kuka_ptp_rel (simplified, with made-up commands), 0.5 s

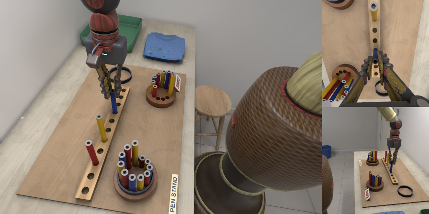R joints -11 29 19 90 0 42 95, 634 123 132, 0 0 -100, 99 11 0, 15. Torso joints 244. Camera 435 506 553, 7 -65 -75, -97 -23 10

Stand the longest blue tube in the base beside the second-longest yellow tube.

PTP_REL {A1 0.13, A2 -1.55, A3 -0.55, A4 0.46, A5 0.27, A6 1.55, A7 -0.08}
GRIP(10.0)
